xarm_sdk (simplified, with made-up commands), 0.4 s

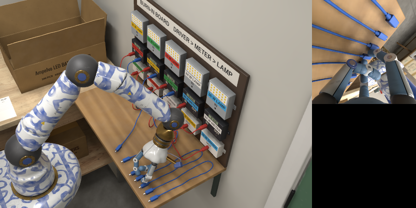R 393 -189 14, -45 -1 -89, -89 0 45, 28, tips 0 28 102, 17 9 147, -16 10 147. Base. Camera 25 -831 1053, 40 61 -68, 85 -53 2
arm.set_servo_cartesian([392.9, -189.2, 14.0, 153.2, -0.3, -89.9])
arm.set_gripper_position(170)
arm.move_thumb(0.0, 28.4, 102.5)
arm.move_index(16.8, 9.4, 146.7)
arm.move_middle(-16.3, 10.0, 146.5)
base.move(0.0, 0.0, 0.0)

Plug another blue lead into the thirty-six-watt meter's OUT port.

arm.set_servo_cartesian([393.2, -189.2, 13.6, 153.3, -0.3, -89.8])
arm.set_gripper_position(100)
arm.move_thumb(0.0, 28.5, 101.6)
arm.move_index(7.3, 4.4, 143.7)
arm.move_middle(-6.7, 4.1, 143.5)
